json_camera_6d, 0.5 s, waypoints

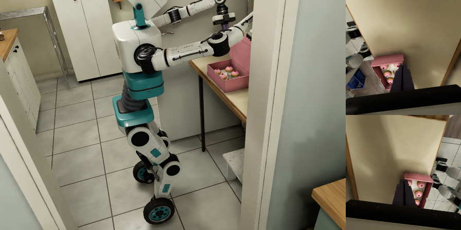R 429 -295 1483, 4 72 69, -96 23 -18, 2. L 336 -444 1763, 21 96 16, 95 -24 20, 2. Base. Camera 1679, -9 -83 -56
{"right": {"position": [0.429, -0.295, 1.483], "rotation": [0.287, 0.652, -0.701, -0.957, 0.227, -0.181], "gripper": 0.002}, "left": {"position": [0.336, -0.444, 1.763], "rotation": [-0.232, -0.115, 0.966, 0.950, -0.238, 0.200], "gripper": 0.002}, "base": [0.000, 0.000, 0.000]}

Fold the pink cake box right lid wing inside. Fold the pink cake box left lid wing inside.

{"right": {"position": [0.409, -0.292, 1.483], "rotation": [-0.106, 0.699, -0.707, -0.988, 0.004, 0.152], "gripper": 0.000}, "left": {"position": [0.317, -0.436, 1.755], "rotation": [-0.552, 0.012, 0.834, 0.754, -0.420, 0.505], "gripper": 0.000}, "base": [0.000, 0.000, 0.000]}
